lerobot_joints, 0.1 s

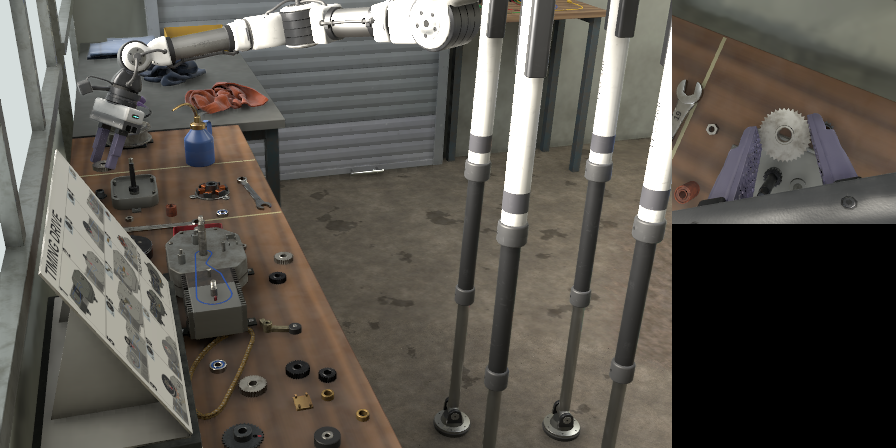R joints 47 81 -93 67 -83 59 -32, 926 -61 98, 32 35 -88, 75 -66 1, 41. Torso joints 632. Base. Camera 491 1485 690, -3 -90 -43, -100 3 0
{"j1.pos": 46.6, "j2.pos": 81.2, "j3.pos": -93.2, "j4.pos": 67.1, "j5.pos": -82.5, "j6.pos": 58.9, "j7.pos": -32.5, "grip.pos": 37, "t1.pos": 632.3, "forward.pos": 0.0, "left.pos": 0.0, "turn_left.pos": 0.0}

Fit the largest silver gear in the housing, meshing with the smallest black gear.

{"j1.pos": 48.8, "j2.pos": 81.3, "j3.pos": -90.8, "j4.pos": 65.7, "j5.pos": -78.2, "j6.pos": 64.7, "j7.pos": -45.6, "grip.pos": 28, "t1.pos": 632.4, "forward.pos": 0.0, "left.pos": 0.0, "turn_left.pos": 0.0}
